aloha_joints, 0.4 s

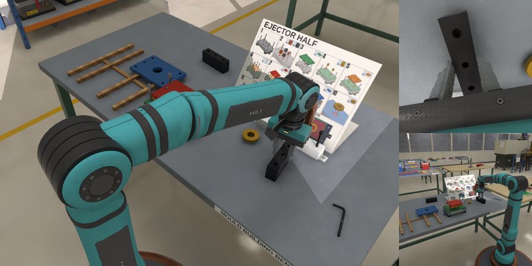R joints -6 -5 111 0 74 -18, 593 57 56, 0 0 -100, -41 91 0, 34. Base. Camera 25 -404 793, 38 62 -69, 86 -51 1
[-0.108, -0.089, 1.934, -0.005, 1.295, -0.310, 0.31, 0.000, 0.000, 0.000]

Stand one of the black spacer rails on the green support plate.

[-0.219, -0.132, 1.912, 0.003, 1.359, -0.174, 0.00, 0.000, 0.000, 0.000]
